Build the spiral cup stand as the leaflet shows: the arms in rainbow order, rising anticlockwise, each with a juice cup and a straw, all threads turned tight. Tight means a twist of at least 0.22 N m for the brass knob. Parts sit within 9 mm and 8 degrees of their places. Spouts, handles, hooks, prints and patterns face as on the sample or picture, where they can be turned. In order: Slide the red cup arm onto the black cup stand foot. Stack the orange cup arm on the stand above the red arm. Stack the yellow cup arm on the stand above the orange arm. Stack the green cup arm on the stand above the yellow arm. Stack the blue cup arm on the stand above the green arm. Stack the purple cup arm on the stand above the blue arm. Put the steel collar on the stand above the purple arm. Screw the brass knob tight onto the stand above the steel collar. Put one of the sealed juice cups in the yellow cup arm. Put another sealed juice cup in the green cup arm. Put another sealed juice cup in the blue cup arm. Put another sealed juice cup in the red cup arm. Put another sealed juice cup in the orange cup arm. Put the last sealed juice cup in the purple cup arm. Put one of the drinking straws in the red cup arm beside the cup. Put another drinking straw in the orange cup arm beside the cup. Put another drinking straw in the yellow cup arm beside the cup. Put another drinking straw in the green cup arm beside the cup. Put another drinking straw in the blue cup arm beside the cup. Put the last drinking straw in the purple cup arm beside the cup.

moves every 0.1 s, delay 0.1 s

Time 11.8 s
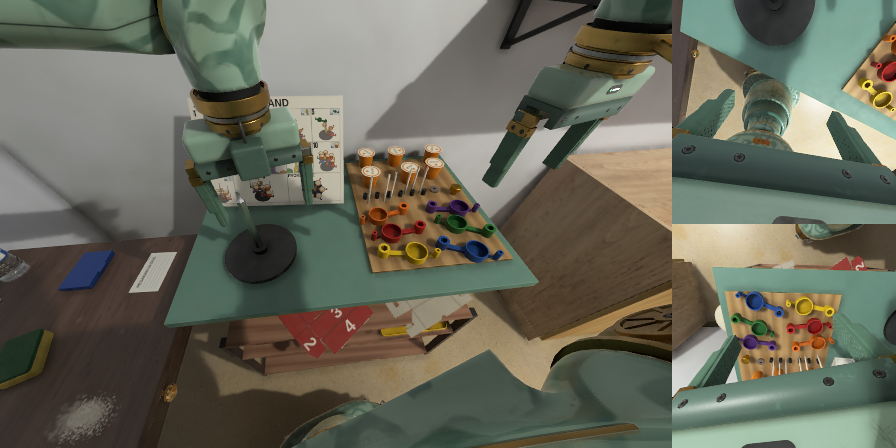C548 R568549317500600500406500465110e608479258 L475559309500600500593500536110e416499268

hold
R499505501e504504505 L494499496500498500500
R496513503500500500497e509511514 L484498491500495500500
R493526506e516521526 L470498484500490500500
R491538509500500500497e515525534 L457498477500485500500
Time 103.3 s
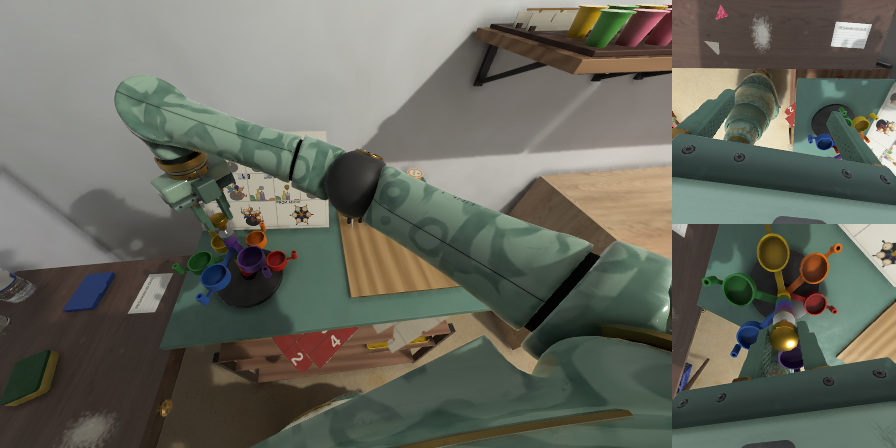C548 R441586329500600500564500577031e509549312 L382561268500600500511500599110e366531203

R500504499
R501504499
R501503500
R501503500
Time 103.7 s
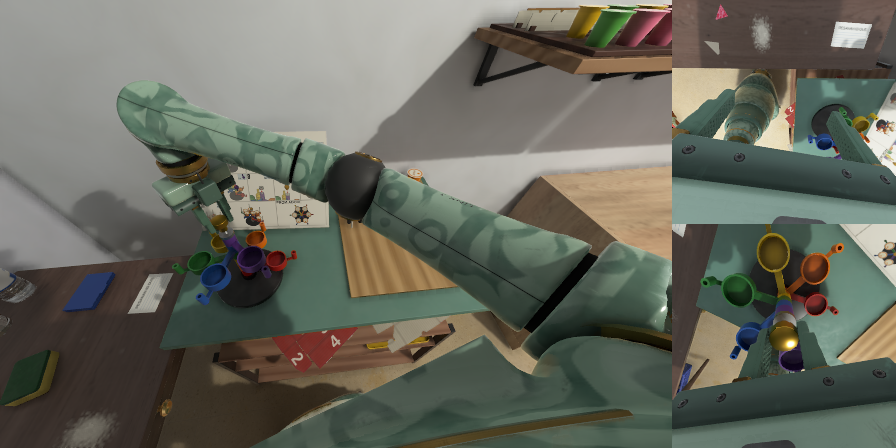C548 R441588329500600500564500577031e509550312 L382561268500600500511500599110e366531203

R500504499
R500504499
hold
R500499500
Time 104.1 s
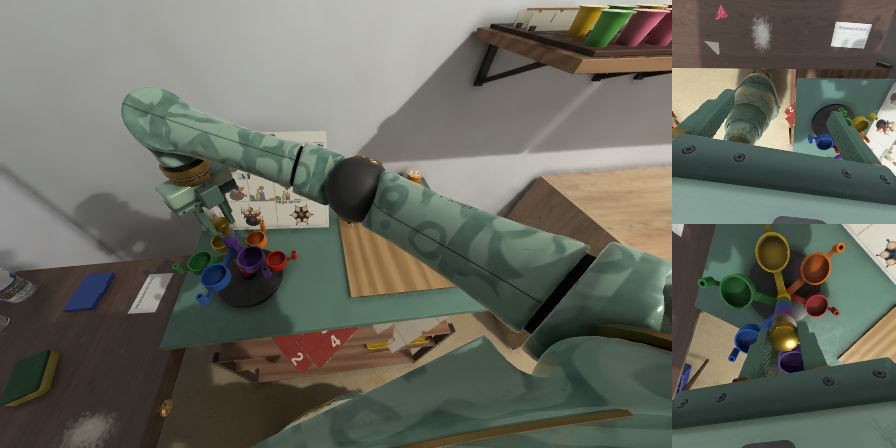C548 R441590329500600500564500577031e509551312 L382561268500600500511500599110e366531203

hold
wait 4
R500499500500515500500
R500499500500531500500
R500499500500545500500
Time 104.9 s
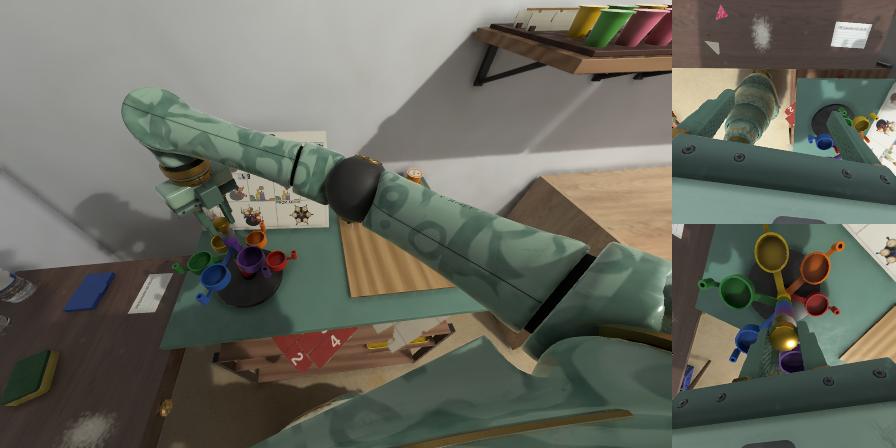C548 R441590329500600499569500572031e509551312 L382561268500600500511500599110e366531203

R500499500500555500500
R500499500500560500500
R500499500500561500500
R500499500500560500500
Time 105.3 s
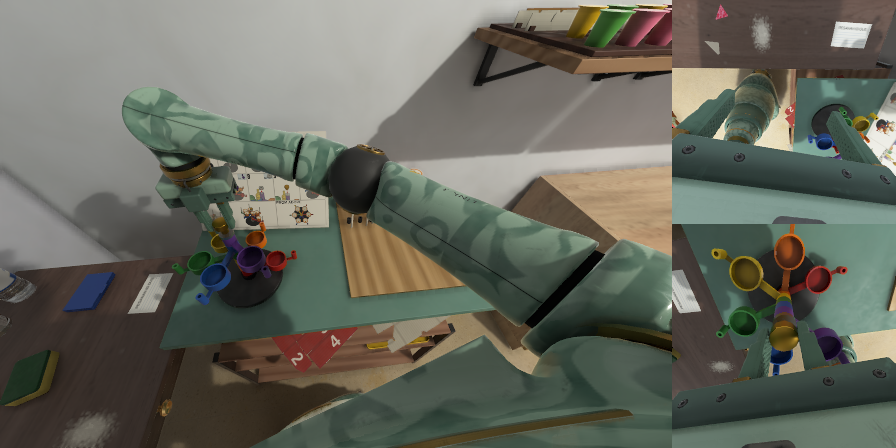C548 R441590329500600499600500506031e510548314 L382561268500600500511500599110e366531203

R500500500500560500500
R500500500501561500500
R500500500501561500500
R500500500500560500500
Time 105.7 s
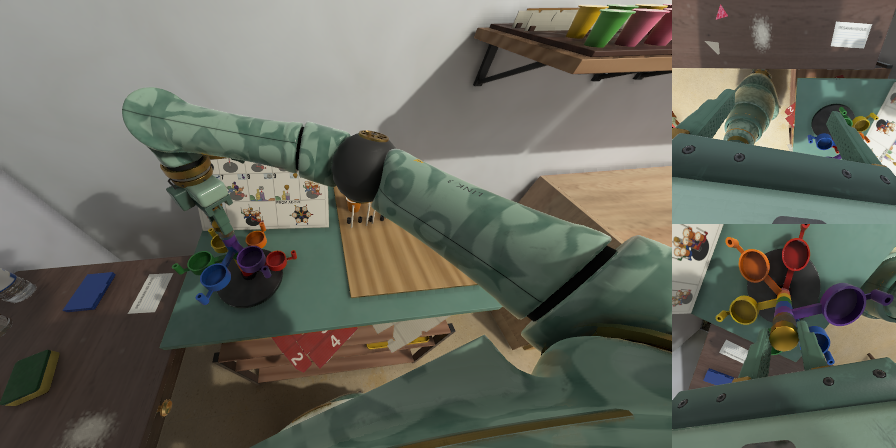C548 R441590329500600499569500427031e511544315 L382561268500600500511500599110e366531203

R500500500500560500500
R500500500500561500500
R500500500500561500500
R500500500500560500500
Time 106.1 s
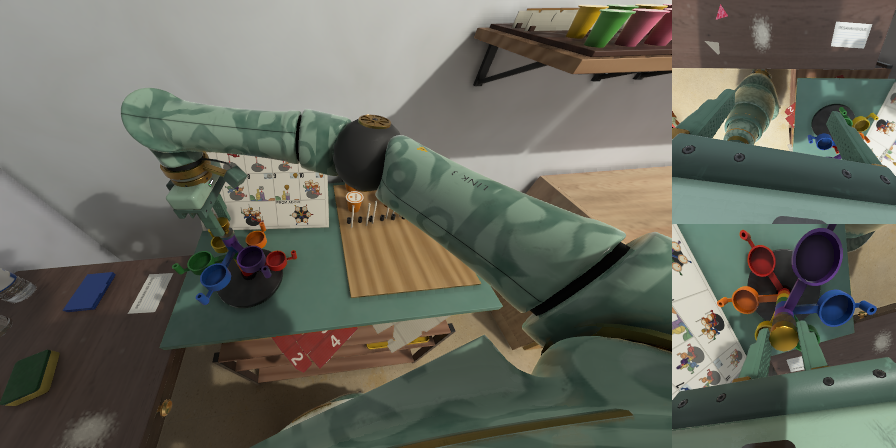C548 R441590329500600499488499401031e511539316 L382561268500600500511500599110e366531203

R500500500500561500500
R500500500500561500500
R500500500500560500500e500483498
R501500500500560500500
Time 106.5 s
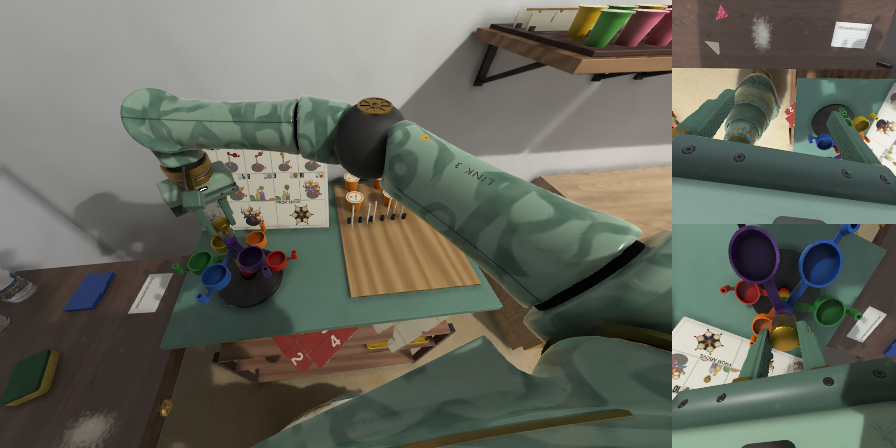C548 R441590329500600499416500446031e512534316 L382561268500600500511500599110e366531203

R501500500500561500500
R500500500500561500500
R500500500500559500500
R500500500500551500500
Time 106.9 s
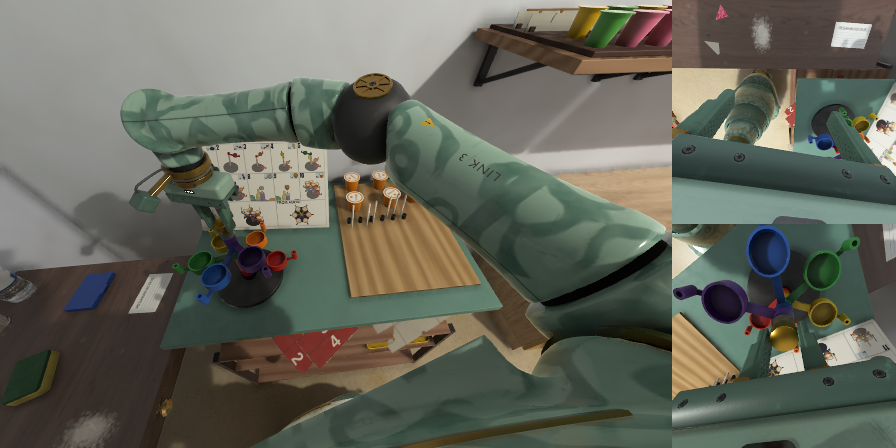C548 R441590329500600499402500520031e511528314 L382561268500600500511500599110e366531203

R501500500500539500500
R501500500500522499500
hold
R501500500500501500500
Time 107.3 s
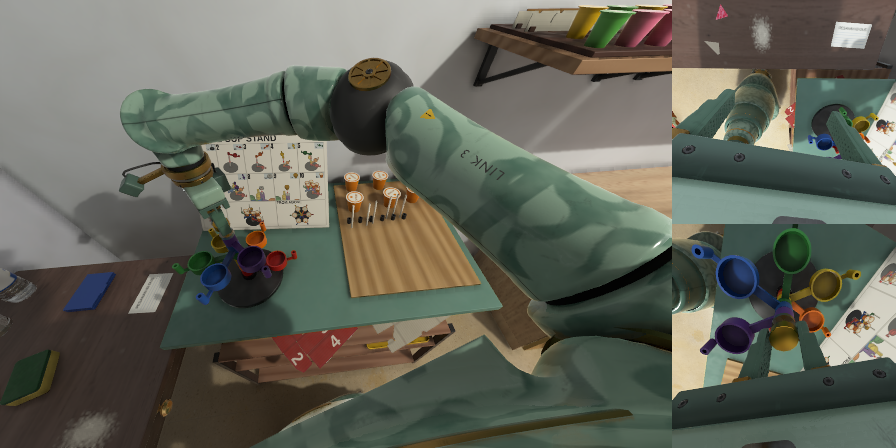C548 R441590328500600499436501577031e511525313 L382561268500600500511500599110e366531203

hold
hold
R501501500500500500510
R501501500500500500509
hold
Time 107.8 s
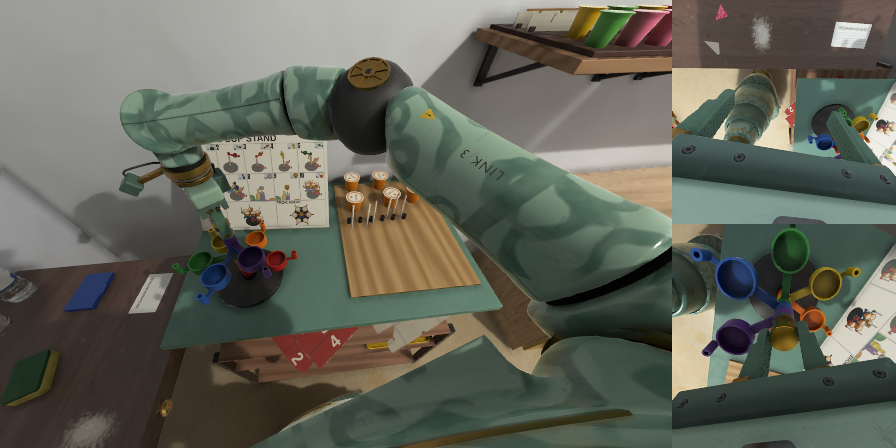C548 R441590328500600499437501578033e511525313 L382561268500600500511500599110e366531203

hold
R500499499500497500500
R500499499500486500500
R500499500500472500500
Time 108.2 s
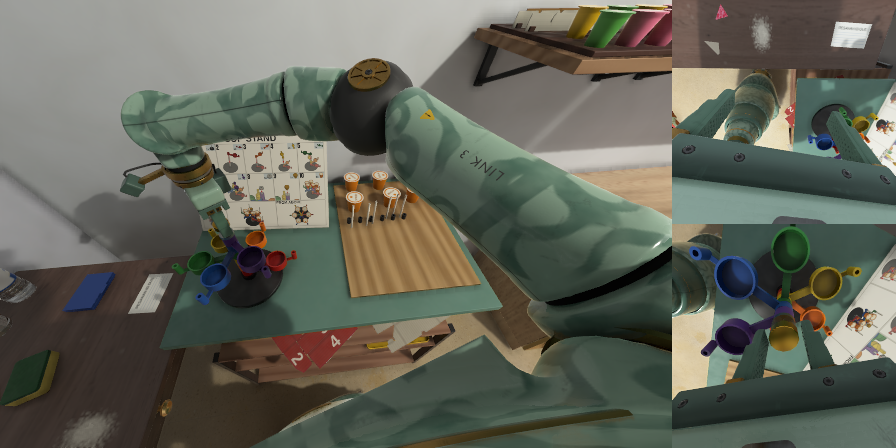C548 R441590328500600499436501577040e511525313 L382561268500600500511500599110e366531203

R500500500500457500500
R501500500500447500500
R501499500500442500500
R500499500501441500500
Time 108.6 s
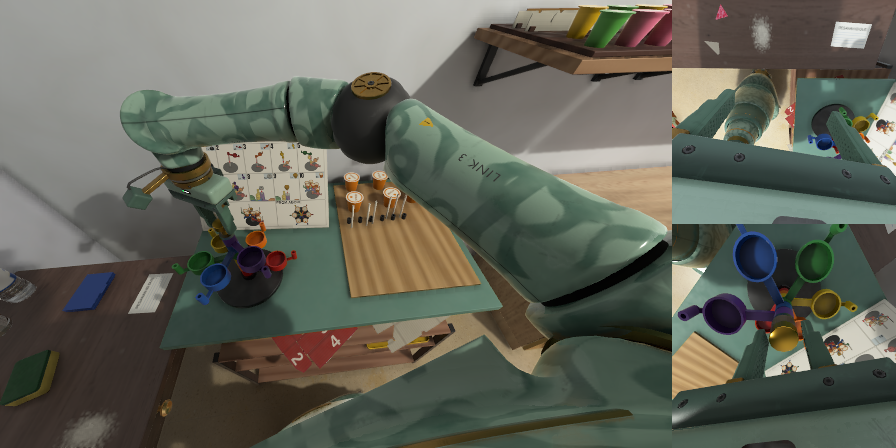C548 R441590328500600499408500540040e511529314 L382561268500600500511500599110e366531203

R500500500501441500500e502510502
R500500499500442500500
R500499499500442500500
R501499500500441500500
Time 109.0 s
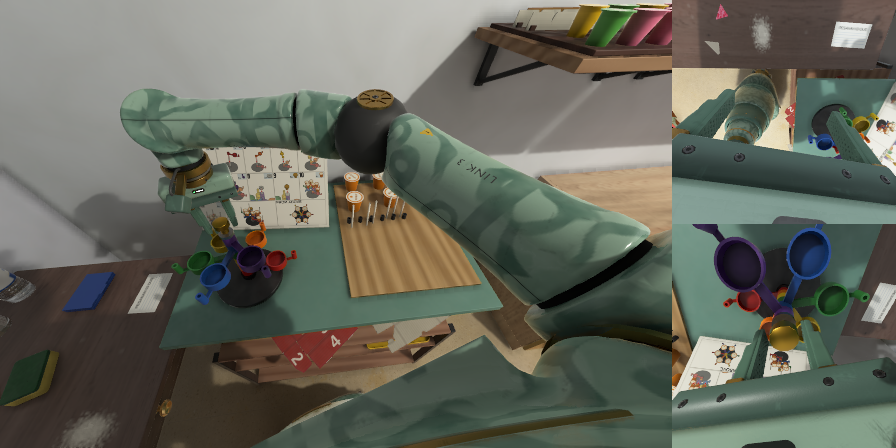C548 R441590328500600500414500449040e512533315 L382560268500600500511500599110e366531203

R501500500500441500500
R500500499500442500500
R500500499500442500500
R500499500501442500500
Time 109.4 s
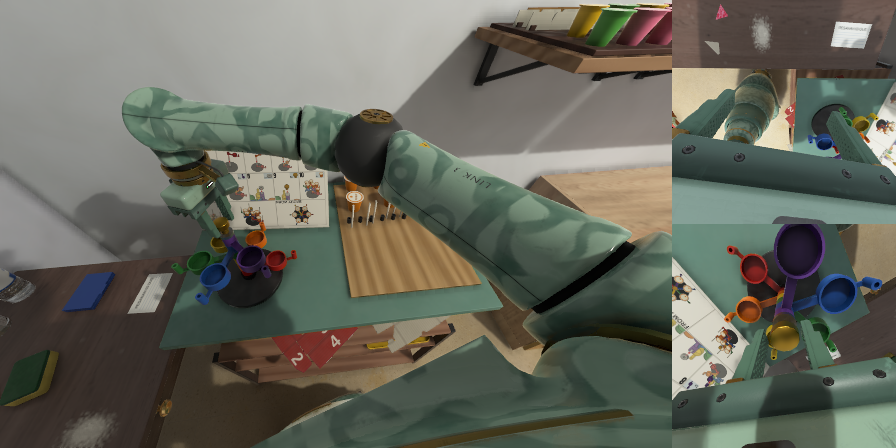C548 R441590329500600499472499404040e512539316 L382560268500600500511500599110e366531203

R500500500501441500500
R500500499500441500500
R501500499500442500500
R501499500500442500500
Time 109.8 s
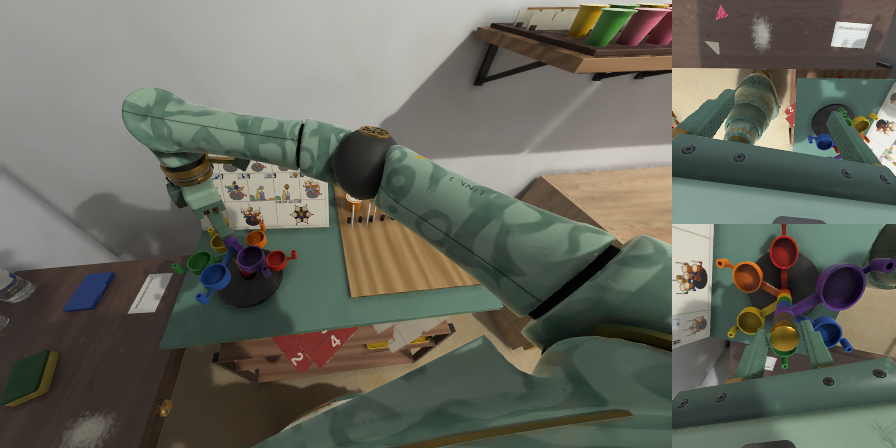C548 R441590329500600499562500422040e511543315 L382560268500600500511500599110e366531203

R500499500500441500500
R500500499500441500500
R500500499501442501500
R500500500501442501500
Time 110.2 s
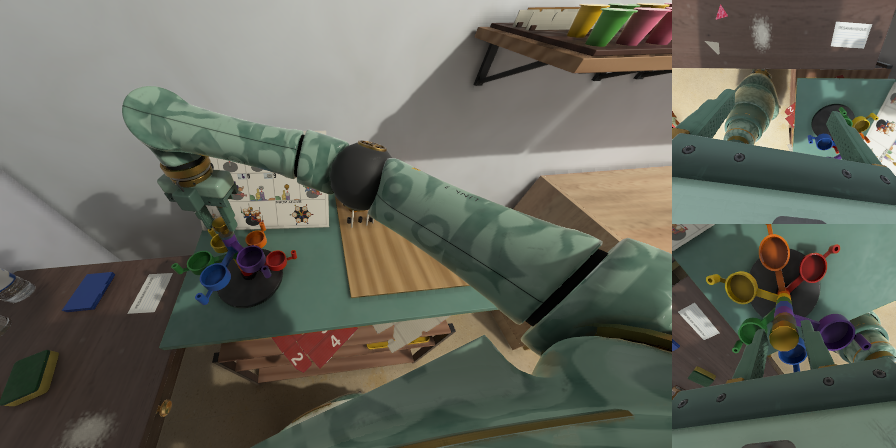C548 R441589329500600499600500495040e510548314 L382560268500600500511500599110e366531203

R501499500500441500500
R501499500500441500500
R500500499500441500500
R500500499501441500500e498503497
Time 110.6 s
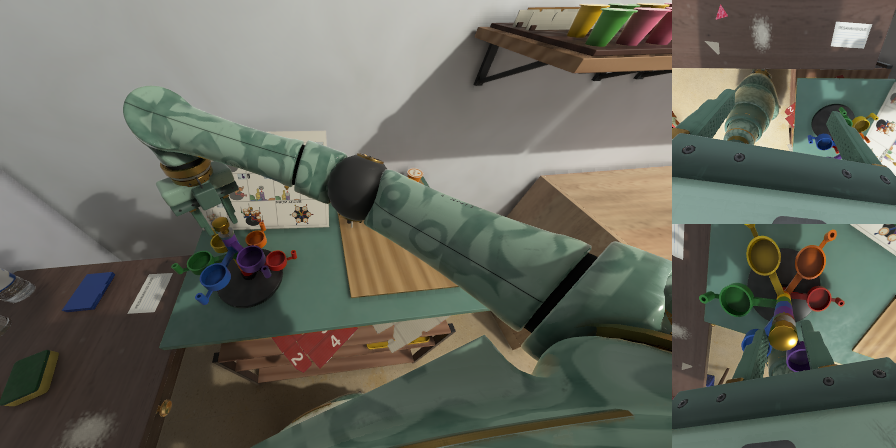C548 R441589329500600499570501572040e509551312 L382560268500600500511500599110e366531203

R500499500501441500500
R501499500500443500500
R501500499500451500500
R500500500500462500486
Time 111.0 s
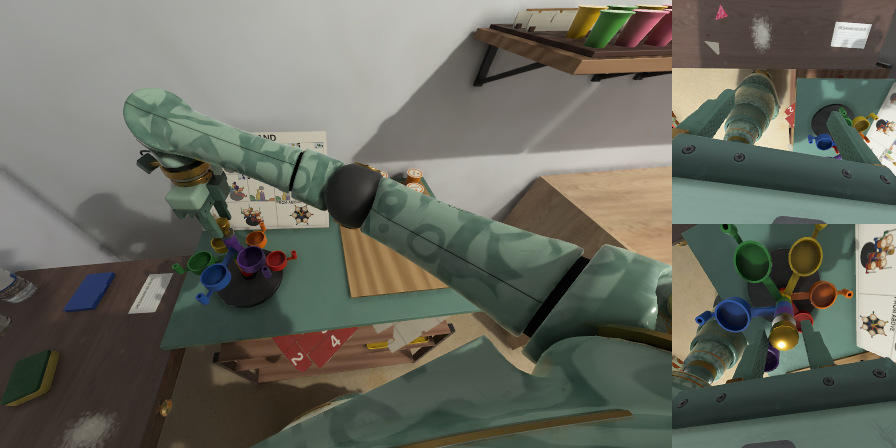C548 R441590329500600499493501600040e508554311 L382561268500600500511500599110e366531203

R500500500500478500500
hold
R500500500500499500500
hold
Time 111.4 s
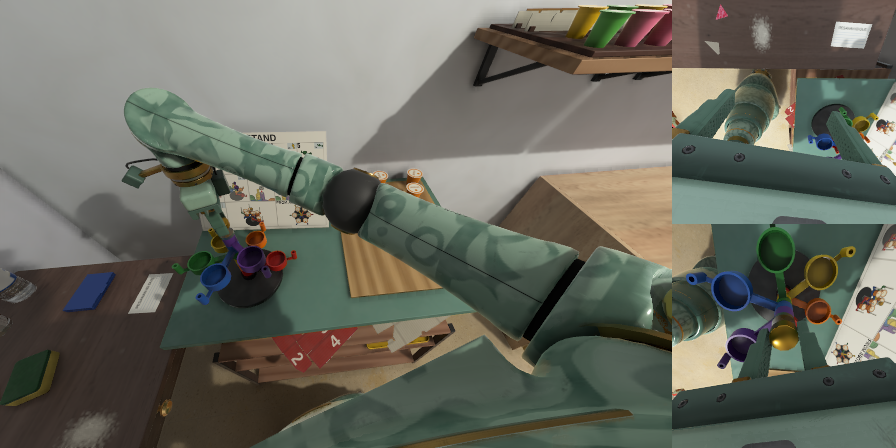C548 R441590329500600500458500591031e507555310 L382561268500600500511500599110e366531203

R500500500500500500490
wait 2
R500500500500515500500
R500500499500530500500
R500500499500544500500
R500500499500553500500
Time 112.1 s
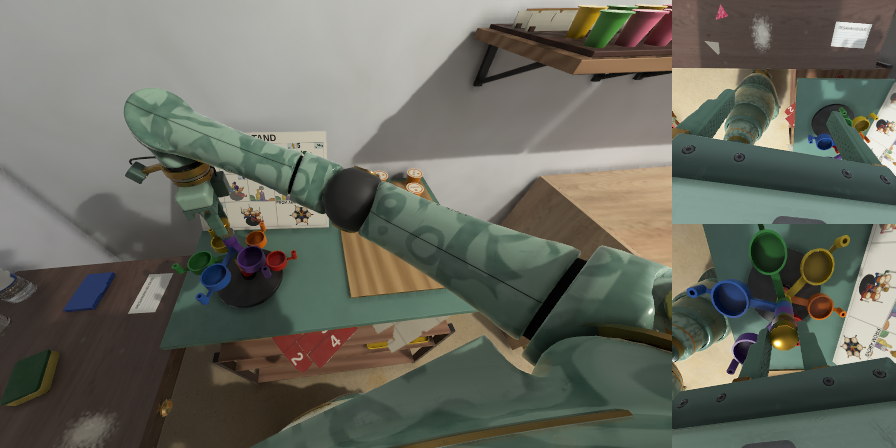C548 R441590329500600500478500598031e508554311 L382561268500600500511500599110e366531203

R500500499500558500500
R500500500500560500500
R500500500500559500500
R500500500500559500500
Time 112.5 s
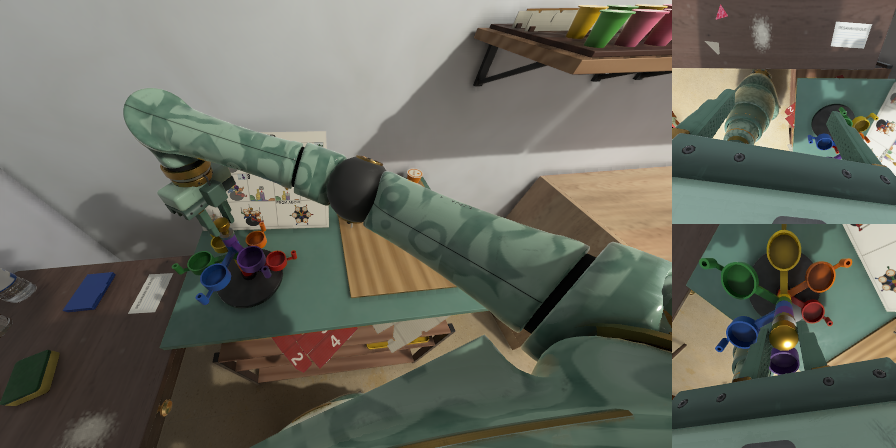C548 R441590329500600499555500584031e509551312 L382561268500600500511500599110e366531203

R500500500500559500500e504488505
R500500500500560500500
R500500500500560500500
R500500500500559500500
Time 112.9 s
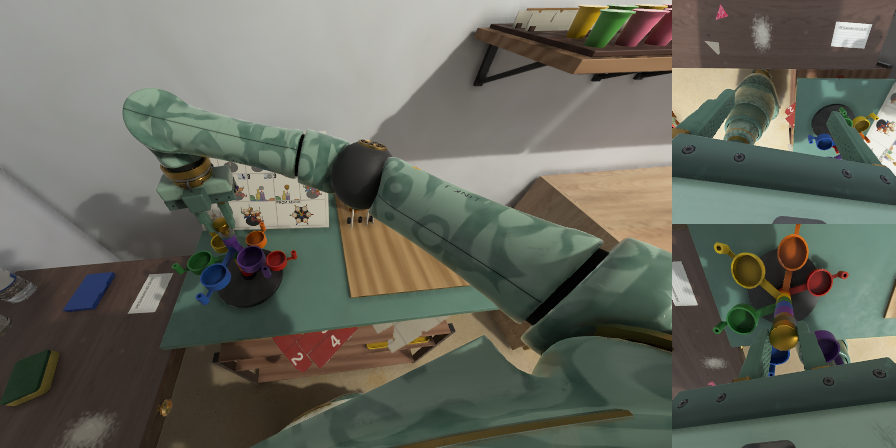C548 R441590329500600499599500513031e511546314 L382561268500600500511500599110e366531203

R500500500500559500500
R500500500500559500500
R500500500500559500500
R500500500500559500500
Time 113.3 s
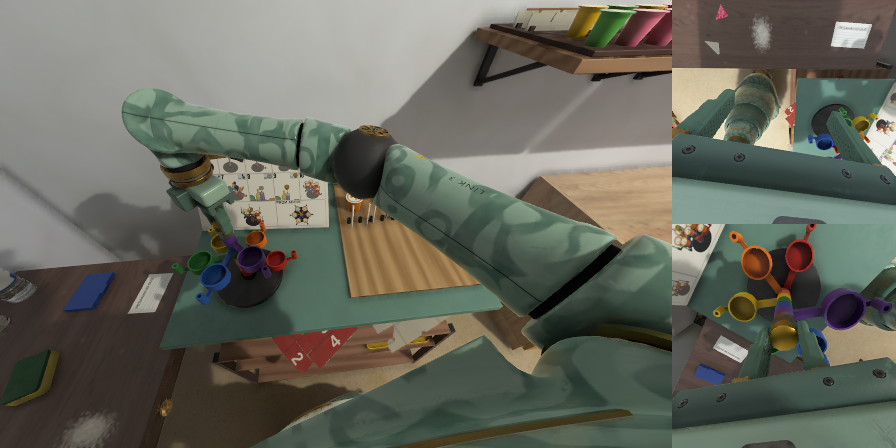C548 R441590329500600499575500434031e511542315 L382561268500600500511500599110e366531203

R500500500500559500500
R500500500500559500500
R500500500500559500500e500486500
R500500500500559500500
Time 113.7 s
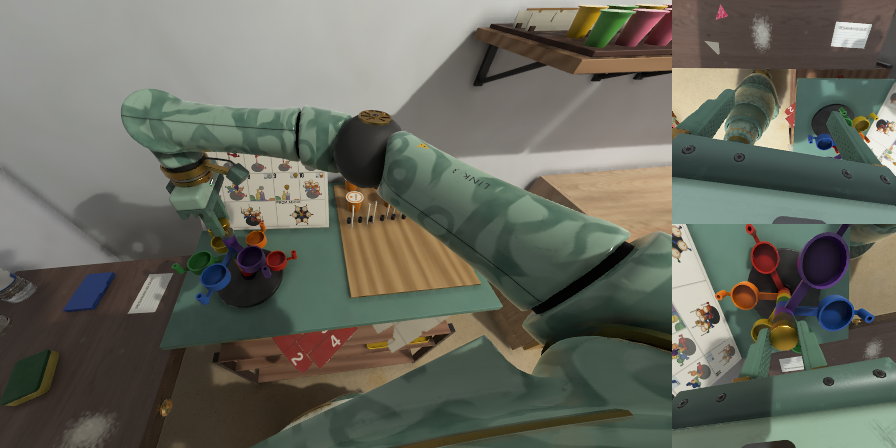C548 R441590329500600500499500400031e512538316 L382561268500600500511500599110e366531203

R500500500500559500500
R500500500500559500500
R500500500500559500500
R500500500500559500500
